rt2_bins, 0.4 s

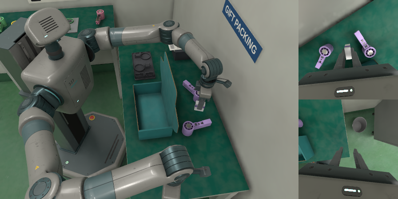R 668 -366 210, 0 0 -100, 15 -99 0, 44. L 719 108 105, 1 0 -100, 9 -100 0, 21. Base. Camera 661 -567 977, -18 58 -80, 95 30 0

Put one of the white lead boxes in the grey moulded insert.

0 128 128 128 128 128 128 167 128 128 130 128 128 128 216 128 128 128
